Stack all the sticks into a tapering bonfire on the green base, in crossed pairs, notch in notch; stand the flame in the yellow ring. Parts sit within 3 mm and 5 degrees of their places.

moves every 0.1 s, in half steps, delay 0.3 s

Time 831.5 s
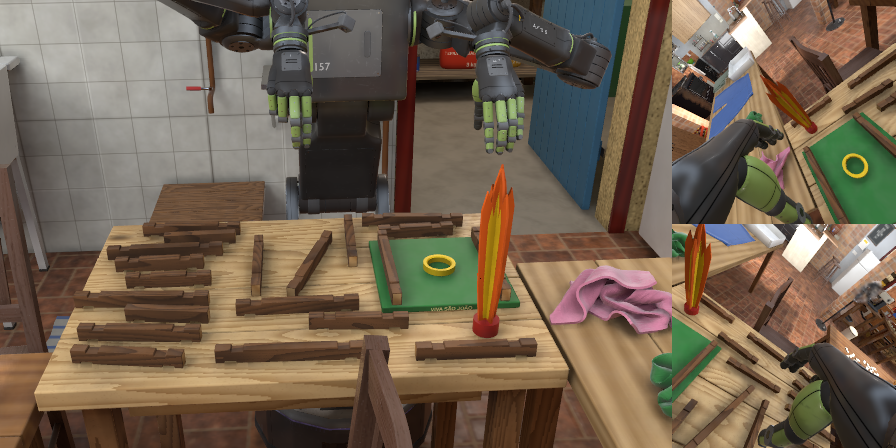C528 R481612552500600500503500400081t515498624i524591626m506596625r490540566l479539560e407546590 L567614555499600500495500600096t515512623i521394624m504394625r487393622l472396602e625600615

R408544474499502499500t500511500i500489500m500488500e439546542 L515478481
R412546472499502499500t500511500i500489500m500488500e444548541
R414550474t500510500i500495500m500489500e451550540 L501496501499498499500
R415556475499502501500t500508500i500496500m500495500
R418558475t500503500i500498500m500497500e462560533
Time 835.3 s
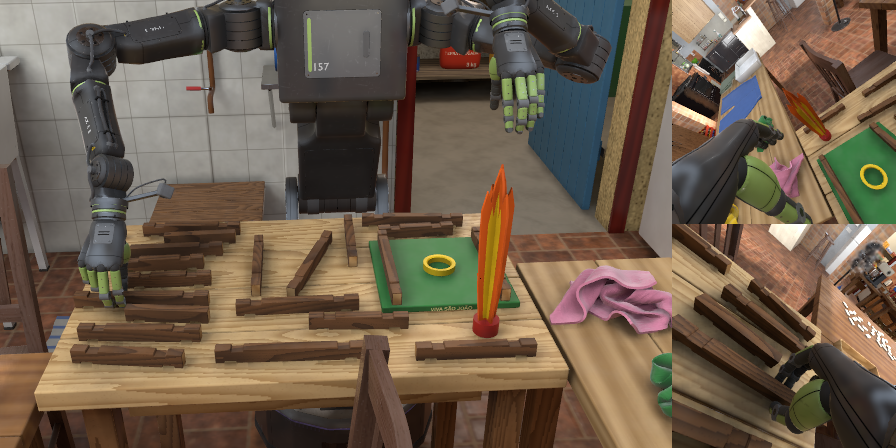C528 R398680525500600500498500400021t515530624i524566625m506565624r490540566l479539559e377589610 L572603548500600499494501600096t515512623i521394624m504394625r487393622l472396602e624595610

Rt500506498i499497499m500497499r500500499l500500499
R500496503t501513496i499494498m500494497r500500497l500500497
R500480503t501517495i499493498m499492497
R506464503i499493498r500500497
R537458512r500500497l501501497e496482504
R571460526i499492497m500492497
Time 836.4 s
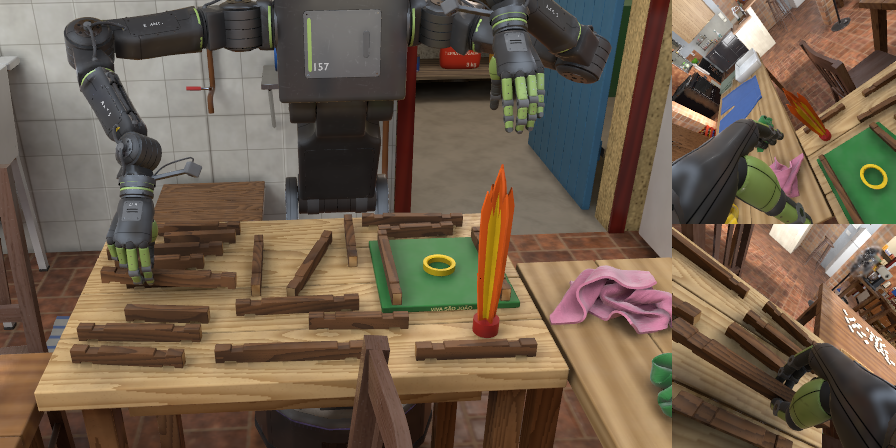C528 R413671530499600499498499400013t515533624i524561625m506561625r490540560l479540555e376587612 L572603549500600499494501600096t515512623i521394624m504394625r487393622l472396602e624595610

R604486537e530502452
R605488538r499501499l500501499e541508443
R607488537e549508436
R607488537e557510433
R605490535500498500500r500501499l500501499e566512433
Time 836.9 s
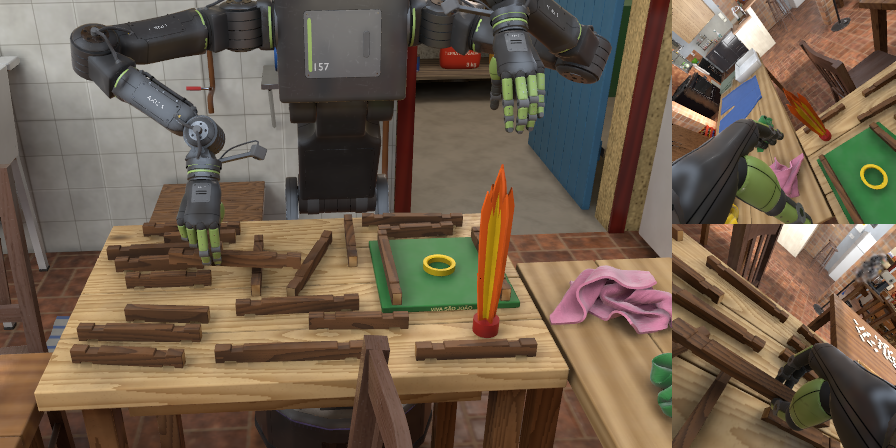C528 R443667540500600499499499400013t515533624i524561625m506561625r490541557l479540552e381588602 L572603548500600499494501600096t515512623i521394624m504394625r487393622l472396602e624595610

R604492537e573512434
R605490538501498499500
R605492538501498499500
R604492537500498500500e599520446
R605492535500498500500e605516452
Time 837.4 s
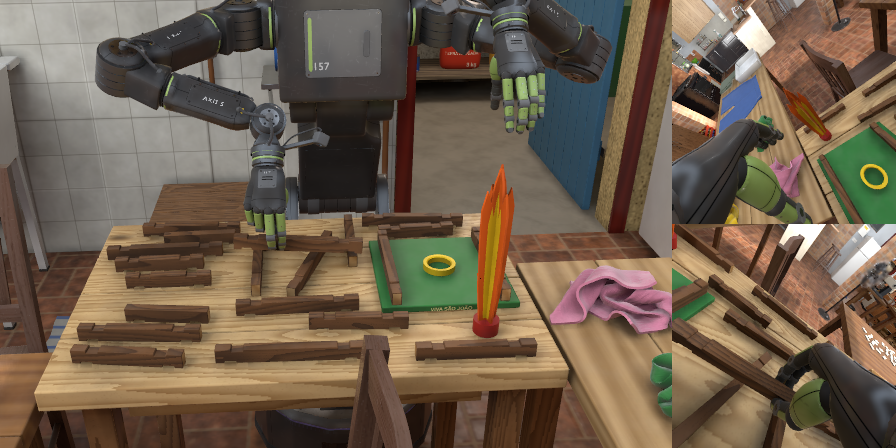C528 R472665549500600499499499400013t515533624i524561625m506561625r490542556l478542551e398591585 L572603548500600499494501600096t515512623i521394624m504394625r487393622l472396602e624595610

R605494535e610518461
R604496537500498500500e609520471
R604496537e609518480
R604498537500496497500e610520491
R601500537e608518500
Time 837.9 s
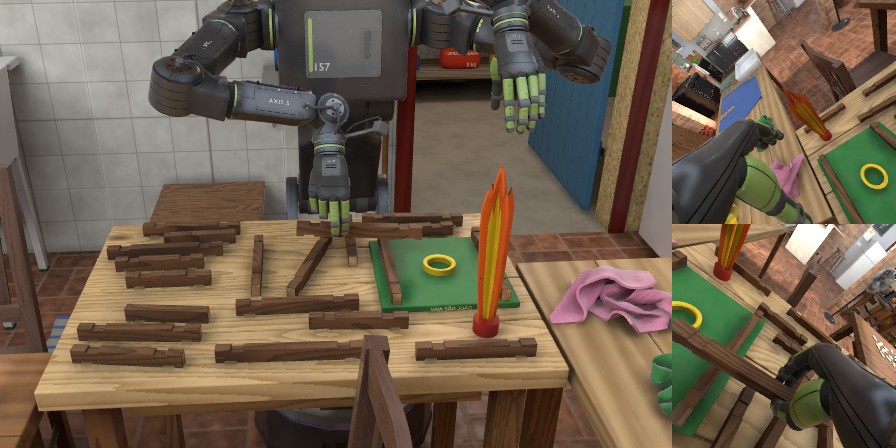C528 R502663559500600500501500400013t515533624i524561625m506561625r490542556l478542551e425596571 L572603548500600499494501600096t515512623i521394624m504394625r487393622l472396602e624595610

R591502533500498500500
R579504528500498500500e581528514
R556510521499498499500e552542517
R535512512e528544517
R514506505e512528511
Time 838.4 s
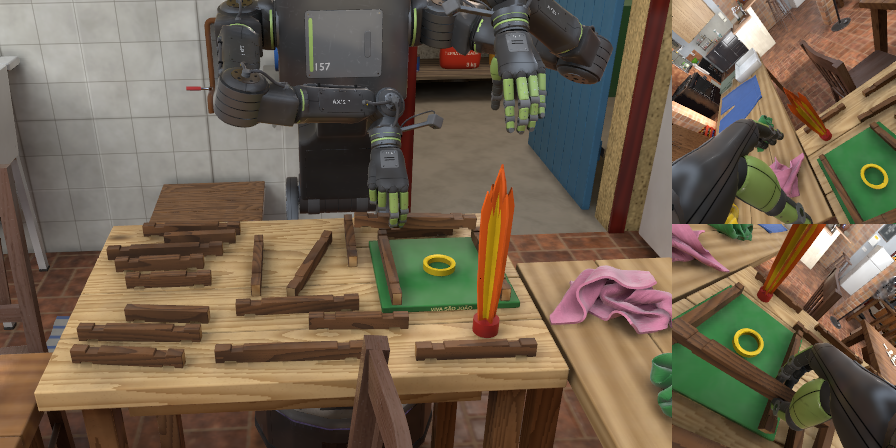C528 R529664568500600500503500400013t515533624i524561625m506561625r490542556l478542551e455601569 L572603548500600499494501600096t515512623i521394624m504394625r487393622l472396602e624595610

R503500503
hold
hold
hold
hold
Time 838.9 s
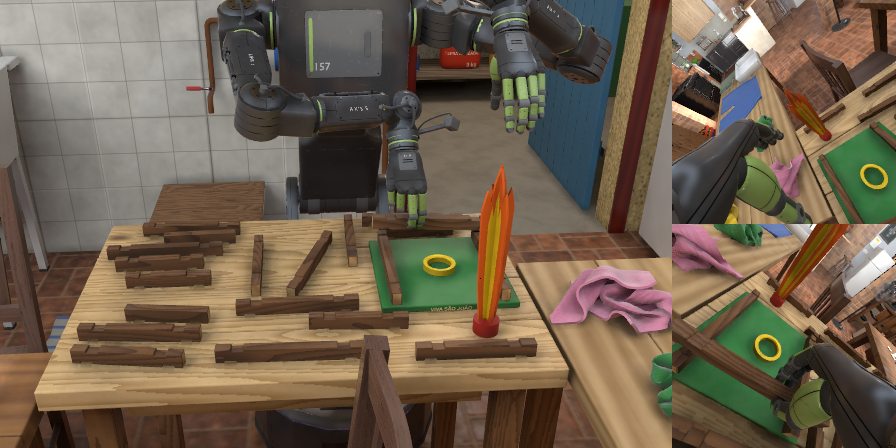C528 R536666570500600499504499400013t515533624i524561625m506561625r490542556l478542551e463609572 L572603548500600499494501600096t515512623i521394624m504394625r487393622l472396602e624595610

R496498502
R493498502
hold
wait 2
R499504501500498497500
R499514499501498490500
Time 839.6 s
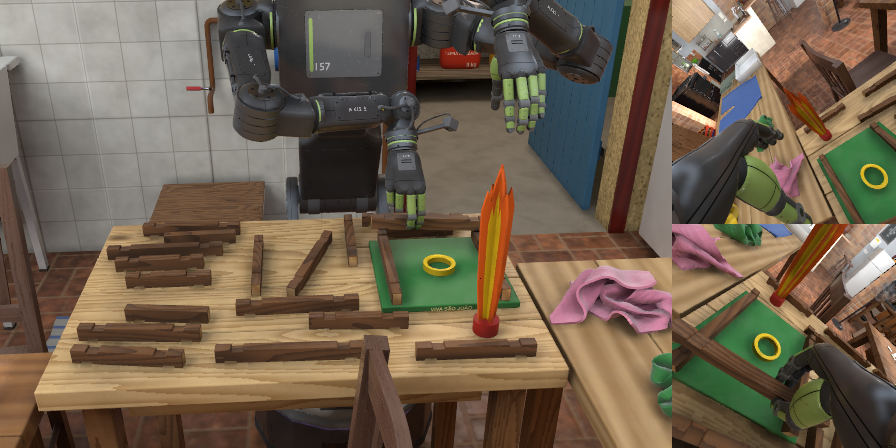C528 R536667570500600499504499400013t515533624i524561625m506561625r490542556l478542551e462609572 L572603548500600499494501600096t515512623i521394624m504394625r487393622l472396602e624595610

R496520499501498490500
R496516502
R499512501
R500512503
R500508503
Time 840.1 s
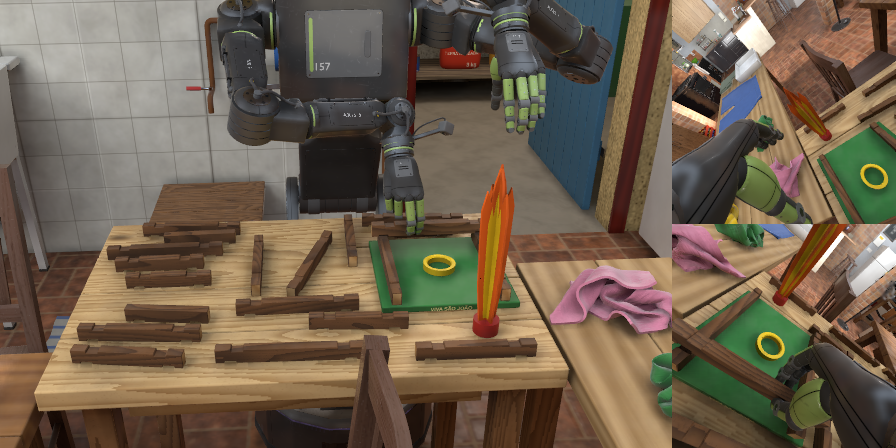C528 R535670570505600500505500400013t515533624i524561625m506561625r490542556l478542551e459611572 L572603548500600499494501600096t515512623i521394624m504394625r487393622l472396602e624595610

hold
hold
R497498500t501512497i499494499m500494498
R497500500t500504499i500498499m500498499e496514504
Rt500499500i500501500m500501500e493522507
Rt500497500i500504500m500503500
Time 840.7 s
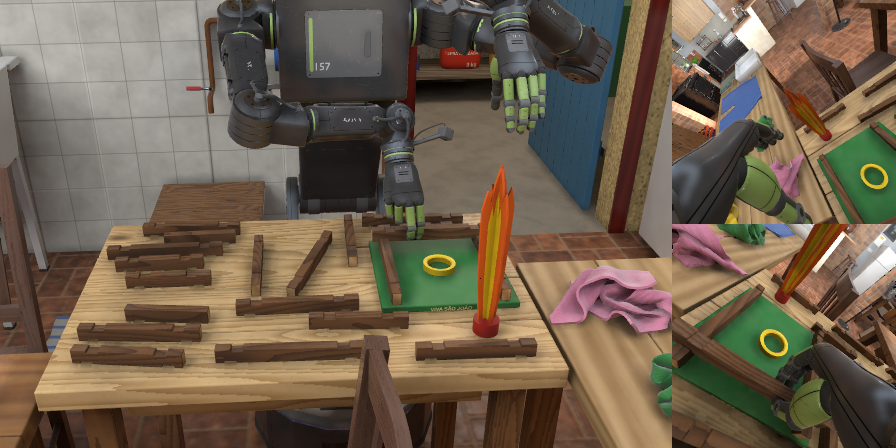C528 R536673570505600500505499400013t515533624i524561625m506561625r490542556l478542551e459613573 L572603548500600499494501600096t515512623i521394624m504394625r487393622l472396602e624595610

R497498503t500495500i500505500m500505500e497516506
R499492501t500499500i500502500m500502500r500499502l500499501e496518507
R499474501t500495500i500504500m500505500r500498503e499502501
R496458499r500498506l501498505e498484493
R480452477i500503500r500500504l500500504e478472486
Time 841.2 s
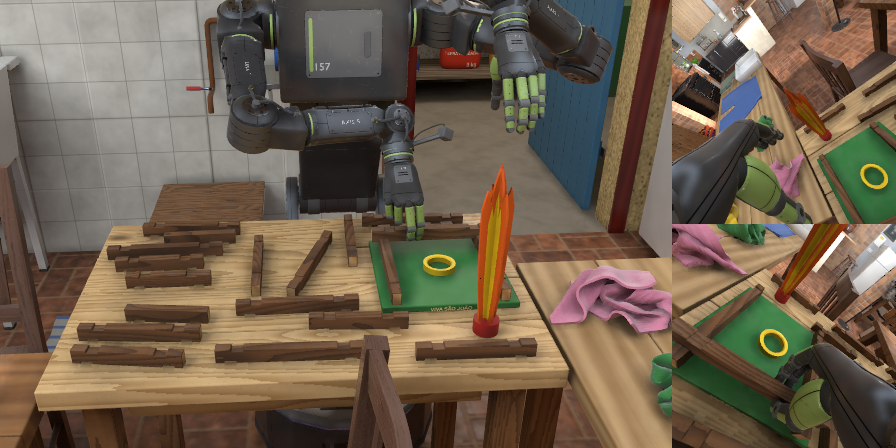C528 R536673570505600500505500400019t515530624i524565625m507564625r490542556l478542551e458617574 L572603548500600499494501600096t515512623i521394624m504394625r487393622l472396602e624595610

R463454451t500498500r500500503l500499503e457468483
R449466428500500497500r500500502l500500502e435470485
R440482417r500500502e429474490
R437492411500502497500r500500502l500500503
R437498411500502497500r500500502l501500502
